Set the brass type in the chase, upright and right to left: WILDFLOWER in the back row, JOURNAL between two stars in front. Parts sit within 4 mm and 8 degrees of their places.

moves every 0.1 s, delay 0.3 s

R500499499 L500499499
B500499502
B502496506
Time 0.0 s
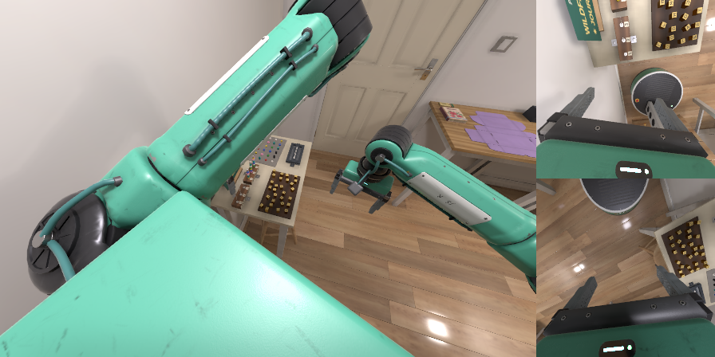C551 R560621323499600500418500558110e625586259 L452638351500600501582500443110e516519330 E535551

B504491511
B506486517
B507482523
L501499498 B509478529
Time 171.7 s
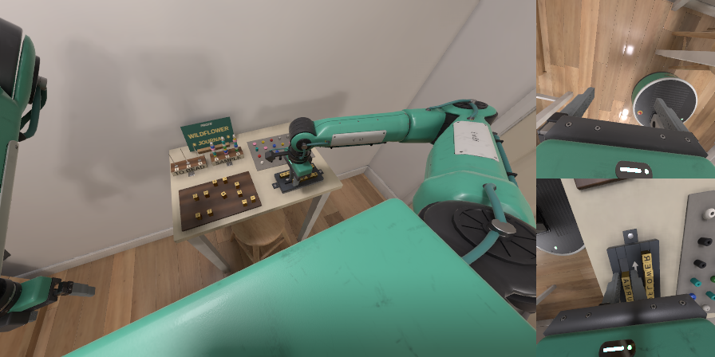C553 R520636347500600500465500594020e612570340 L370638253499600501591500541110e420519298 E476553

R457488477500457499500e454497529
R451493473500451499500e445501530
R449497471500448500500e441503527
R449500472500448500500e438504523
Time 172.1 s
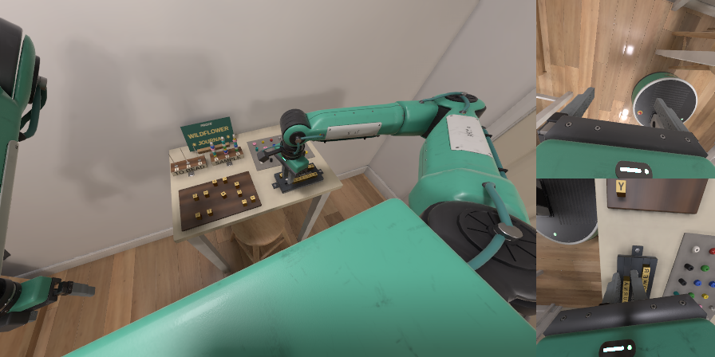C553 R511628342500600500438500579020e606568344 L370637253499600501591500541110e420519298 E476553

R449501472499448500500e435503519
R454502474499453500500e443502514
R463503479500462501500
R477505486500475501500
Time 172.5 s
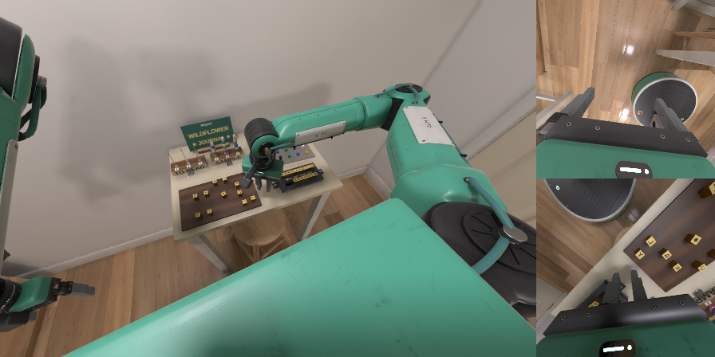C553 R490627331501600501401501515020e582568355 L370637253499600501591500541110e420518298 E476553

R490508493500489500500
R499508498
hold
hold
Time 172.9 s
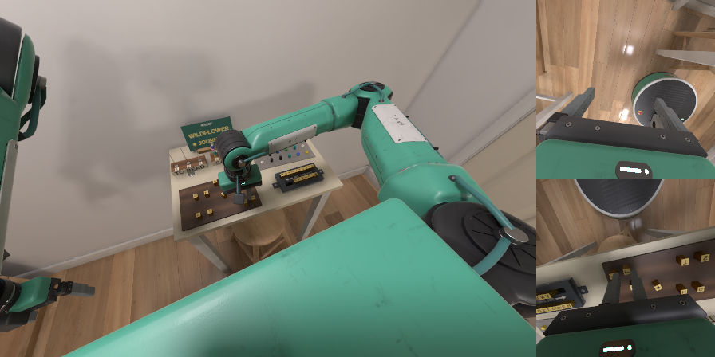C553 R477629323500600500405501468020e563569359 L371638253499600501591500541110e420518298 E476553

R500499499
hold
R500502499
R501506498
R501510498
R500511499
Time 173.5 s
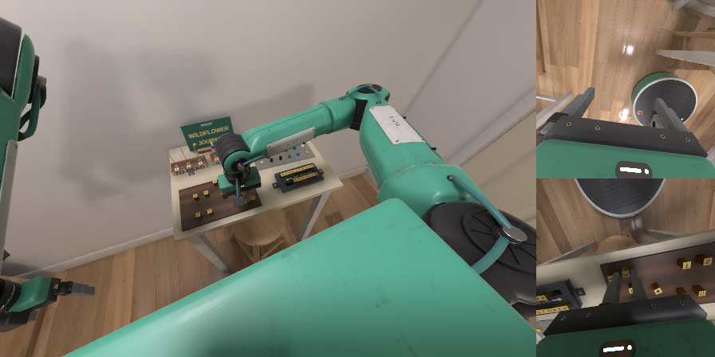C553 R477631323501600501405501468020e562571359 L370638253499600501591500541110e420518298 E476553

R500510499
R500507499
R500504499
hold
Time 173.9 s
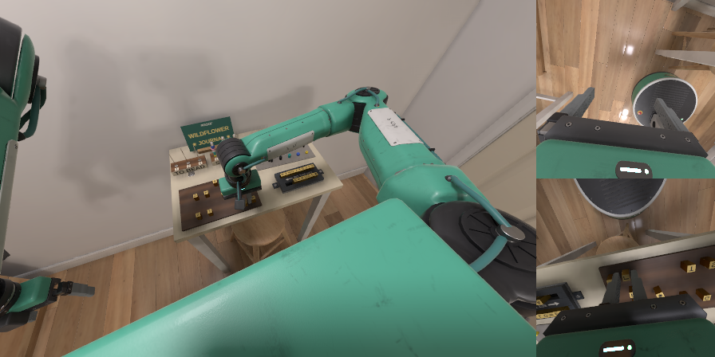C553 R477636323501600501405501468020e561573359 L370638253499600501591500541110e420518298 E476553

hold
hold
hold
hold
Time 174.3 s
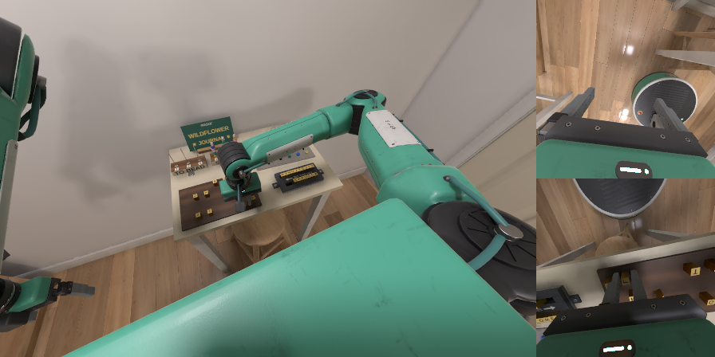C553 R477637323501600500405501468020e561574359 L370638253499600501591500541110e420518298 E476553

R501499500
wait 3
R501500499500500500480
hold
hold
R500499499
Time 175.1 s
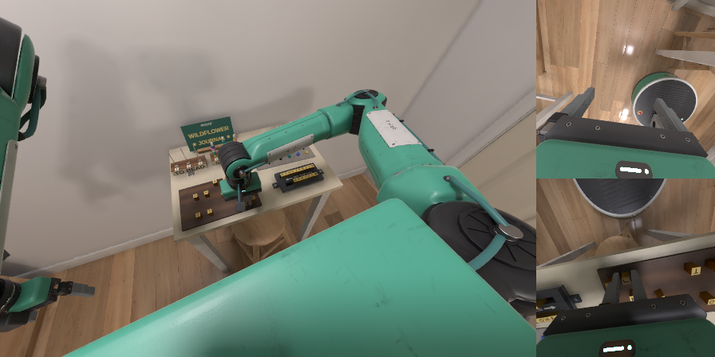C553 R477637323501600500405501468016e562574359 L370638253499600501591500541110e420518298 E476553

R500496499
R500491499
R500484499
R500477499
R506478502500506500500
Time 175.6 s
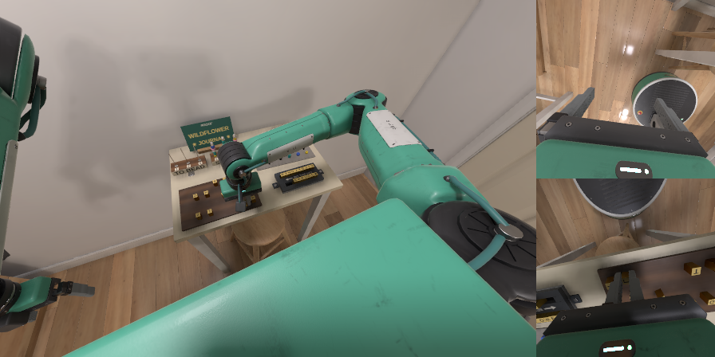C553 R477636323501600500405501468013e562573359 L370638253499600501591500541110e420518298 E476553

R516485508500517500500
R528492515500531500500
R538495520500542500500
R544497523500549500500e554497486
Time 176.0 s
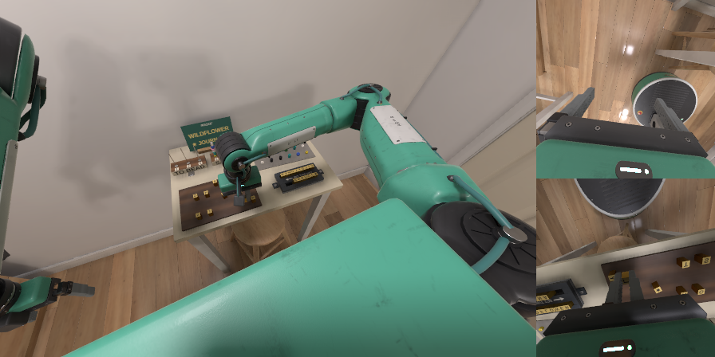C553 R479629324501600500403501474013e566569359 L371638253500600501591500541110e420518298 E476553

R546498525501552500500e557494483
R547499525501552500500
R546500525501552500500
R541500522501547500500
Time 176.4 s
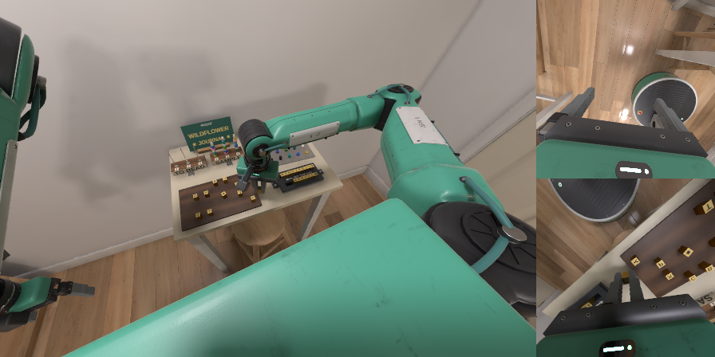C553 R492627331500600500403500526013e581569355 L370638253499600501591500541110e420519298 E476553

R533502517501538500500
R522504511500525500500
R509507505500511500500
R501506500500503499500
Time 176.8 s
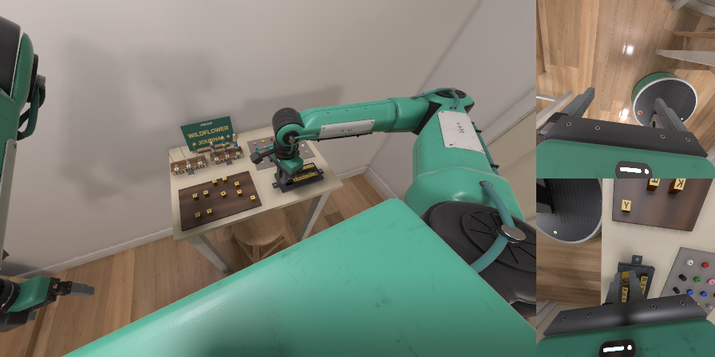C553 R510627342500600500445500584013e603567346 L370637253499600501591500541110e420518298 E476553

R499503499
hold
hold
hold
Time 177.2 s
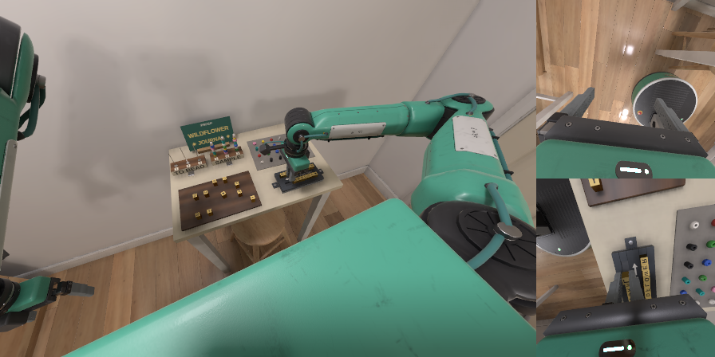C553 R516629345500600500466500594013e609568342 L370637253499600501591500541110e420518298 E476553

hold
hold
R499499498
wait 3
R499504499
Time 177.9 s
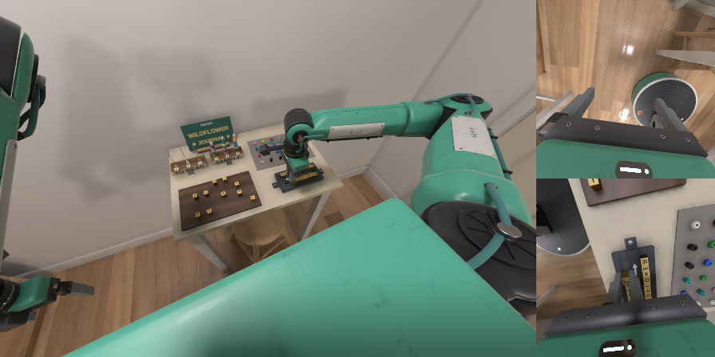C553 R516630345501600500466500594013e608568342 L370637253499600501591500541110e420518298 E476553

R498510499500499500500
R499512499
R500510499
R501509499
R501508500
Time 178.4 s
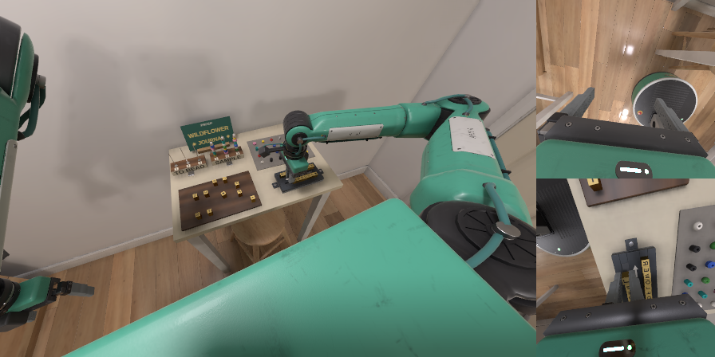C553 R516632345501600500465500594013e608569343 L370637253499600501591500541110e420518298 E476553

R502505500
R502501500
hold
R501499499
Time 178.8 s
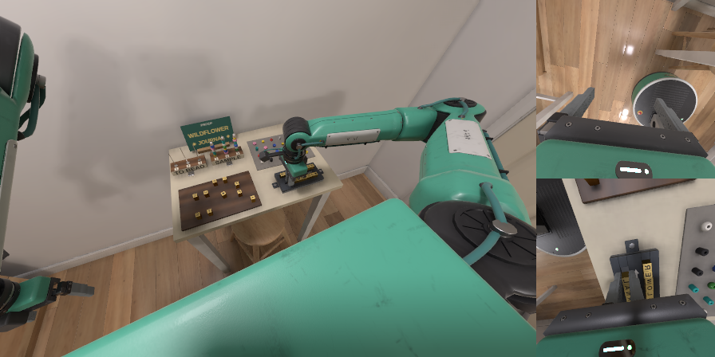C553 R516636345501600500465500594013e608571342 L370637253499600501591500541110e420518298 E476553

hold
R500499499
R500499499500500500510
R500499499500500500507
hold
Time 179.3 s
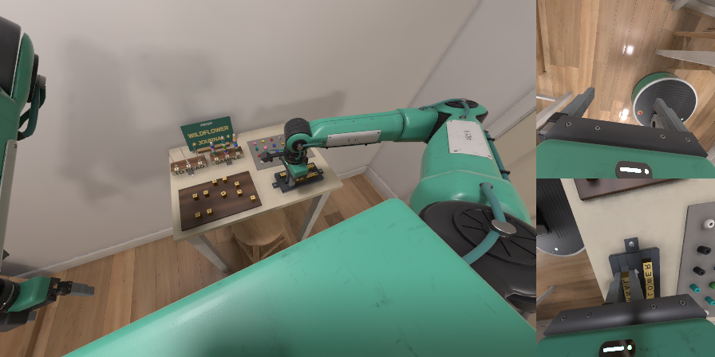C553 R517637346500600500465500594013e609571342 L370637253499600501591500541110e420518298 E476553

hold
R499498499
R499489499e498493502
R498479498
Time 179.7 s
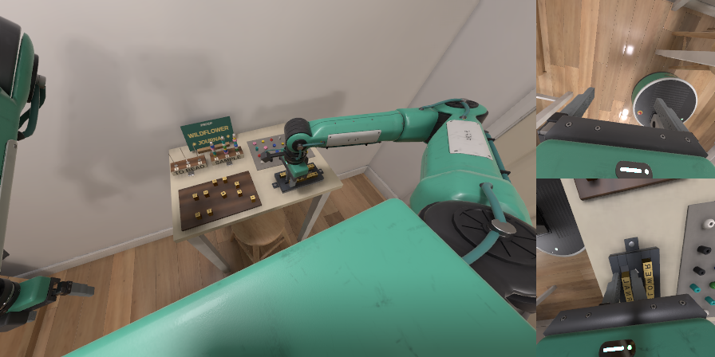C553 R517637346500600500465500594020e609571342 L370637253499600501591500541110e420518298 E476553

R487478496501498500500
R474483493501496500500
R459487490500493500500
R448490487500492500500
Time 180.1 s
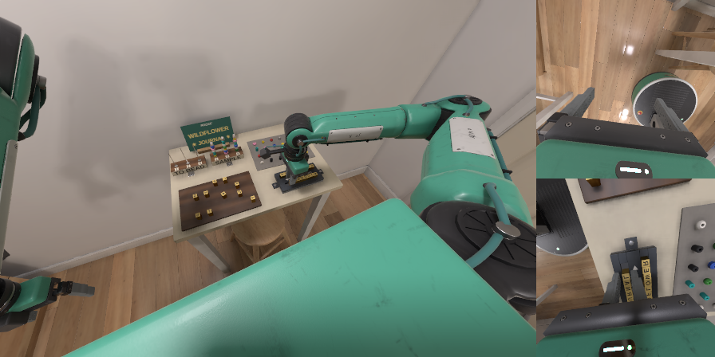C553 R516632345500600500465500594020e609569342 L370637253499600501591500541110e420518298 E476553

R443494486500491500500e440501527
R442497485500490500500
R444499486500491500500
R443499486500491500500
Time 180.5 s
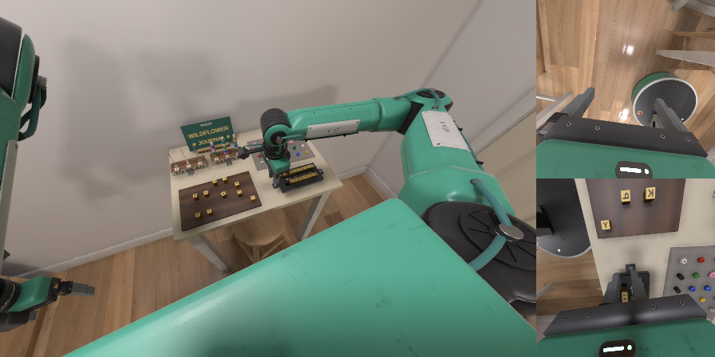C553 R495627340500600500454500589020e587569353 L370637253499600501591500541110e420518298 E476553

R444501486500491501500
R445502486500491501500
R454503488500492501500
R465503491501494500500
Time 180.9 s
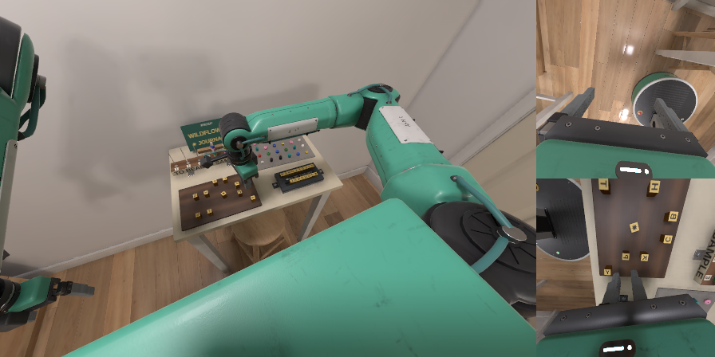C553 R475627336501600500444501583020e567570358 L370637253499600501591500541110e420518298 E476553

R482506495
R495509498500499501500
R501507499
hold
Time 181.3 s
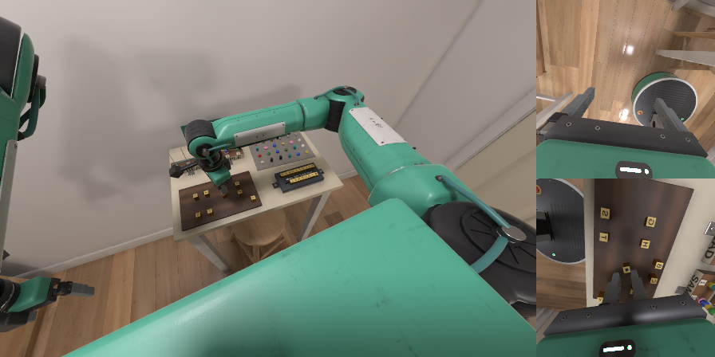C553 R457629331501600501436500577020e546572359 L371637253499600501591500541110e421518298 E476553

hold
hold
hold
R501499500
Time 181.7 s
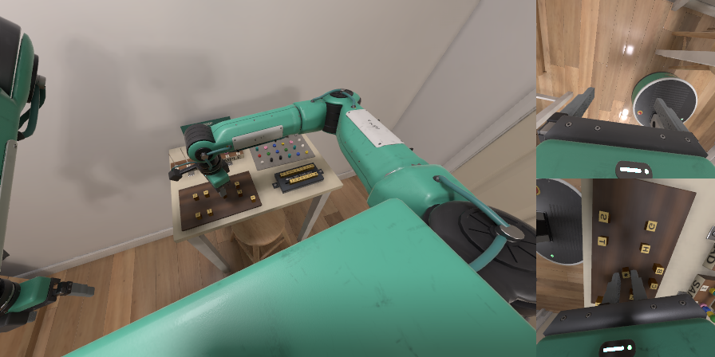C553 R456631331500600500435500576020e545573359 L370637253499600501591500541110e420518298 E476553

R502499500
hold
hold
hold
R500504499
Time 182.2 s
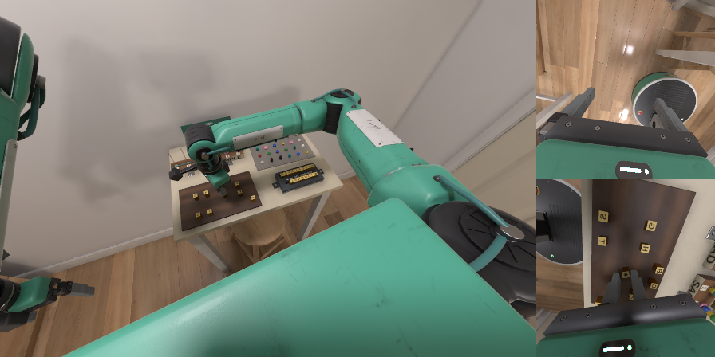C553 R457631331500600500436500576020e545573359 L371637253499600501591500541110e420518298 E476553

R500508499
R500511499
R500511499
R500509499
R500506499
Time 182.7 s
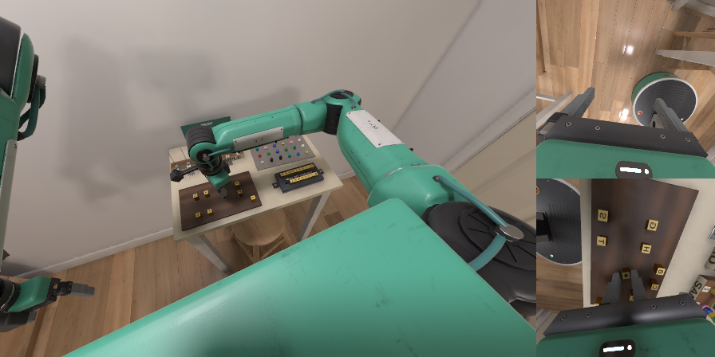C553 R457633331500600500436500576020e545574359 L371637253499600501591500541110e420518298 E476553

hold
R501500499
hold
hold
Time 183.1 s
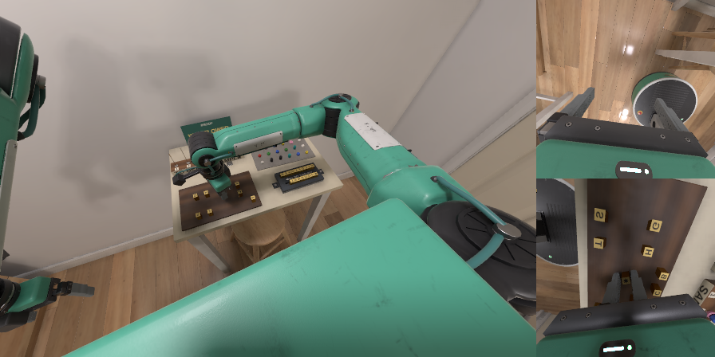C553 R457637331500600500436500576020e545577358 L371637253499600501591500541110e420518298 E476553

R501499499500500500480
hold
hold
R500499500
R500498500
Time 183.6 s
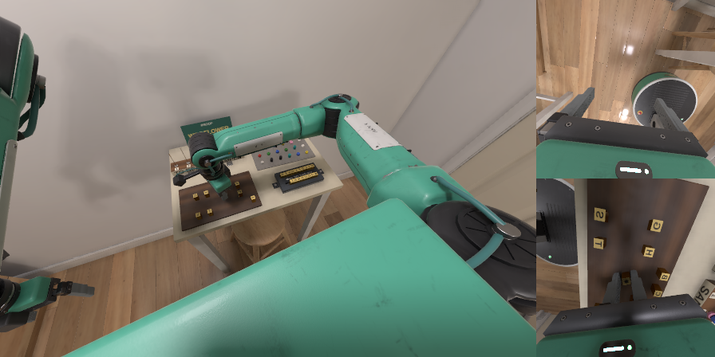C553 R457637331500600500436500576013e545577358 L371637253499600501591500541110e420518298 E476553

R500493499
R500487499
R500480499
R503477500500501500500
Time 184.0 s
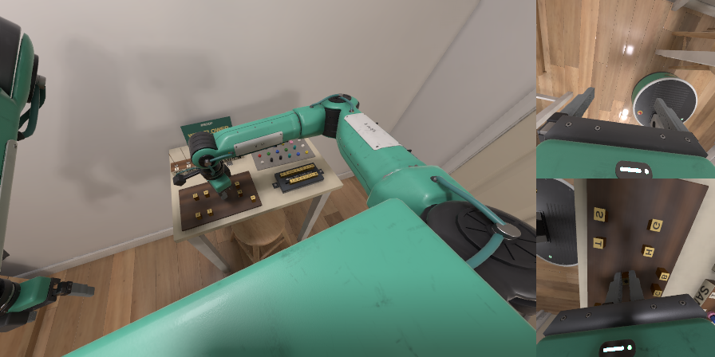C553 R457637331500600500436500576013e545577358 L371637253499600501591500541110e420518298 E476553

R512481502500502500500
R525489505500504500500
R539494508500507500500
R550495510500509500500e551494498
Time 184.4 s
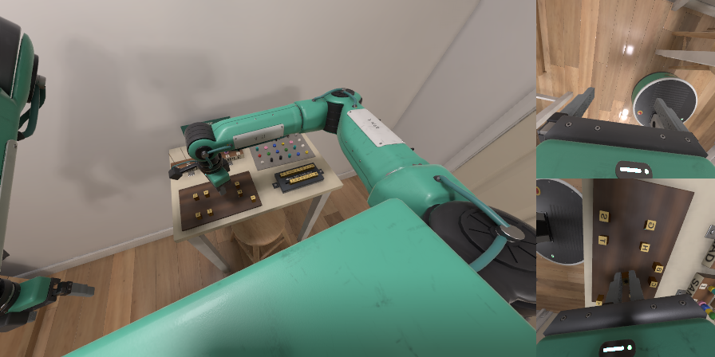C553 R459628332500600500436500577013e547572359 L371637253500600501591500541110e420518298 E476553

R554497511500509500500e557493495
R554498511500509500500
R553499511500510499500
R554499511500510499500
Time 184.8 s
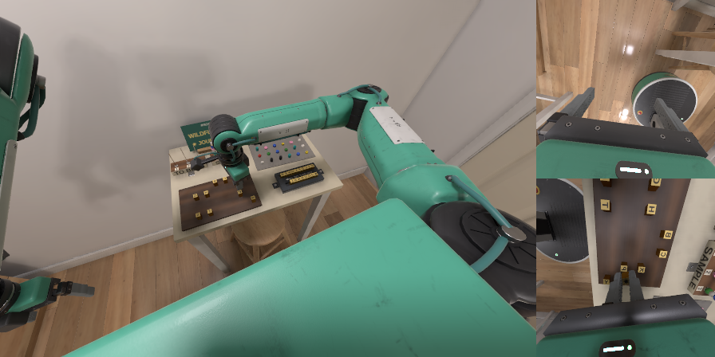C553 R477627336500600500446500584013e567570358 L370637253499600501591500541110e420518298 E476553

R554500511500509499500
R552501510500509500500
R544502509500508500500
R532503506500506499500
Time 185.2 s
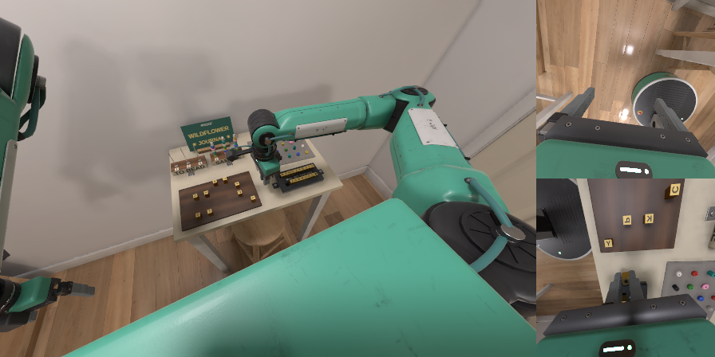C553 R499627341500600500458500591013e591569352 L370637253499600501591500541110e420518298 E476553

R517505503
R506507501
hold
R499501499
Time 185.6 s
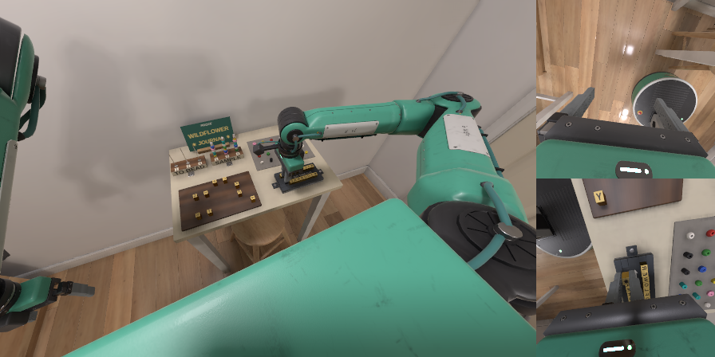C553 R513628344500600500466500594013e606568344 L370637253499600501591500542110e420518298 E476553

hold
hold
hold
hold
R499499499
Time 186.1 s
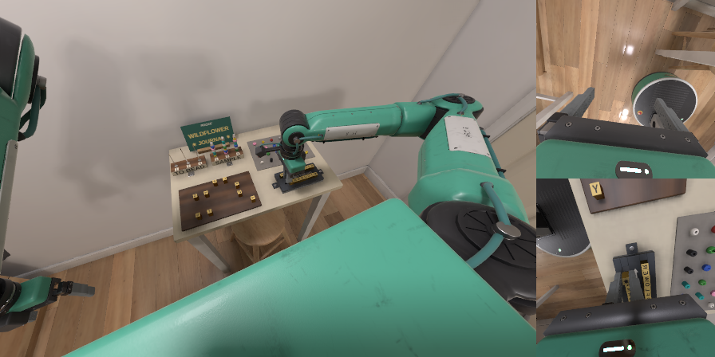C553 R513630344501600500466500594013e606569344 L370637253499600501591500541110e420518298 E476553

hold
hold
R499498498
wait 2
R500506499
R499511499
R499513499
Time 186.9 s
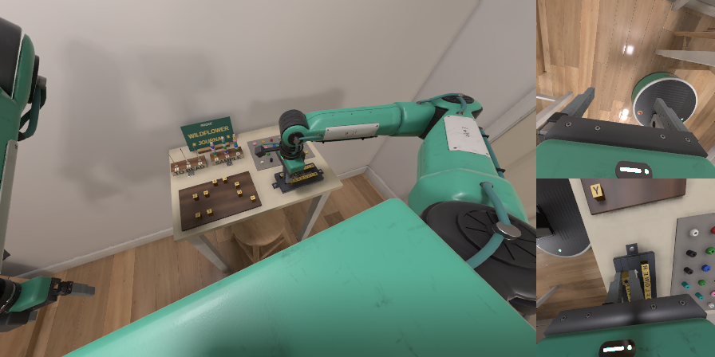C553 R513630344501600500466500594013e605569344 L370637253499600501591500541110e420518298 E476553

R499511499
R500509499e500500501
R501507499
R501504499
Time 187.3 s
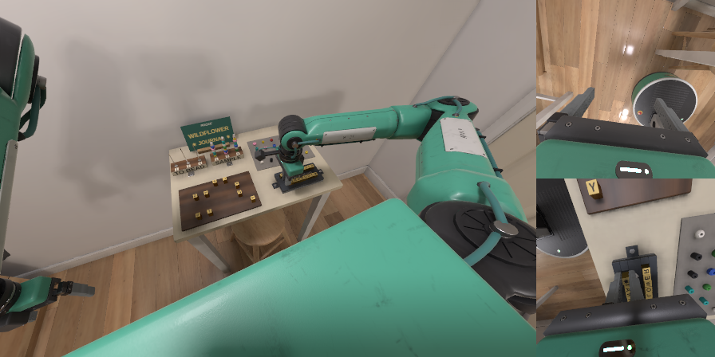C553 R513634344501600500466500594013e605571344 L370637253499600501591500541110e420518298 E476553

R501502499
hold
hold
R500499499500500500511
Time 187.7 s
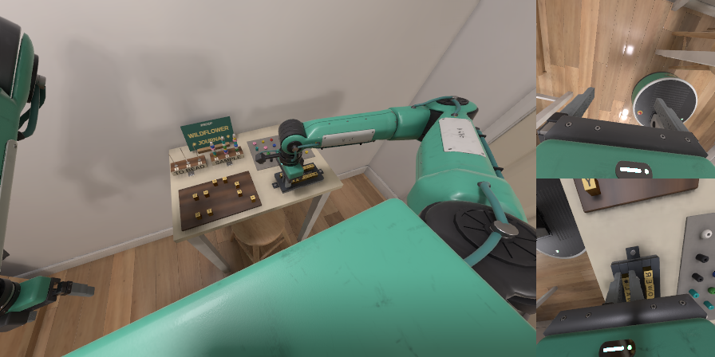C553 R513637344501600500466500594013e605571344 L370637253499600501591500541110e420518298 E476553

hold
hold
hold
R500498499
R500491499
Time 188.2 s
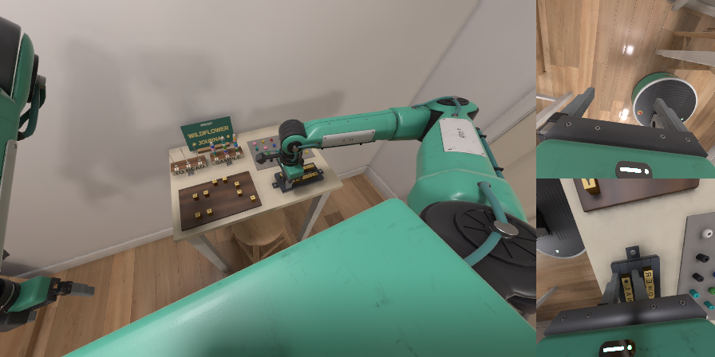C553 R513637344501600500466500594024e605571344 L370637253499600501591500541110e420518298 E476553

R499481499
R499469499
R499459499
R500454499
R500454499
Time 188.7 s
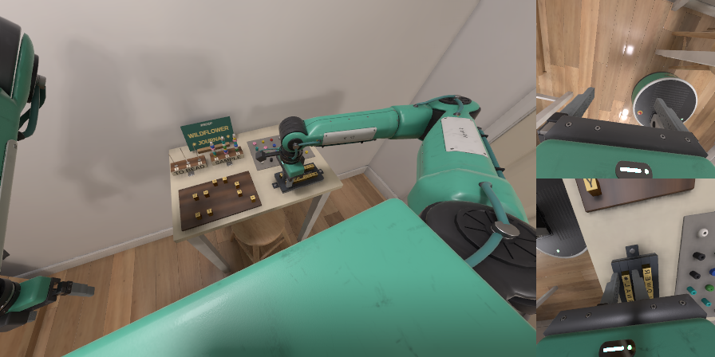C553 R513634344501600500466500594024e605569344 L370637253499600501591500541110e420518298 E476553

R500463499
R500476499
R500488499
hold
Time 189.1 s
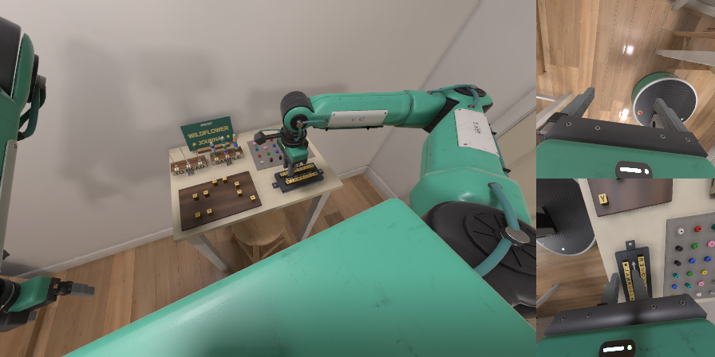C553 R513616344500600500465500594024e606563344 L370637253499600501591500541110e420518298 E476553

hold
hold
hold
hold
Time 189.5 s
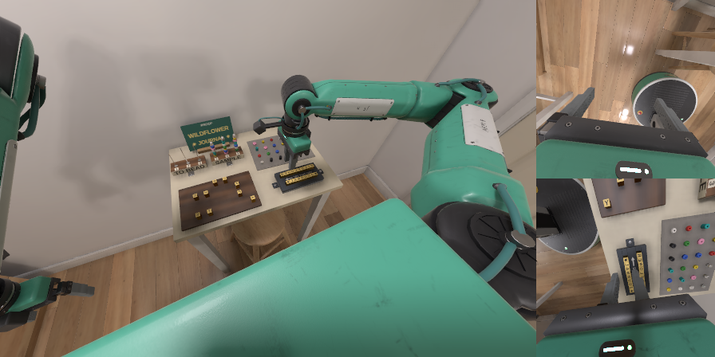C553 R513609344500600500465500594024e606561345 L370637253499600501591500541110e420518298 E476553

hold
hold
hold
hold
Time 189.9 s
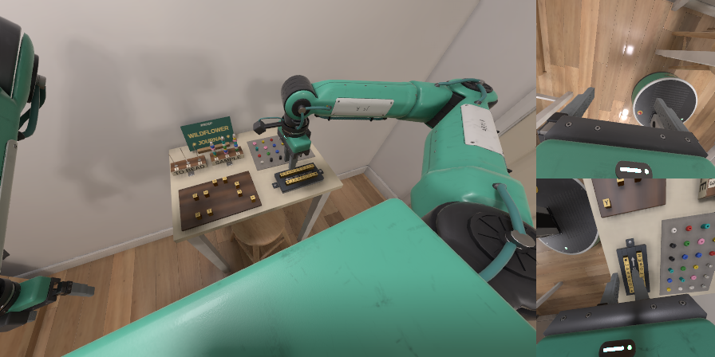C553 R513610344500600500465500594024e606561345 L370637253499600501591500541110e420518298 E476553

hold
hold
hold
hold
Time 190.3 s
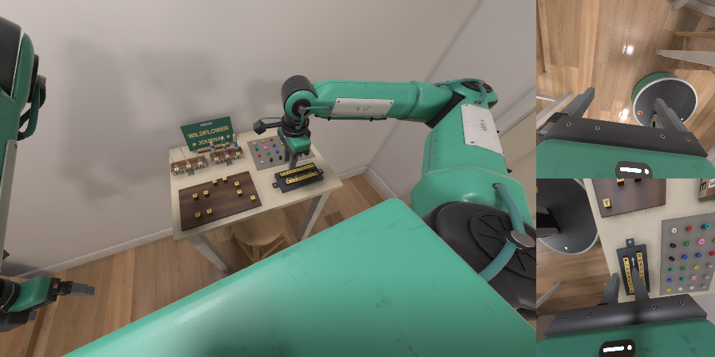C553 R513610344500600500465500594024e606561345 L370637253499600501591500541110e420518298 E476553

done
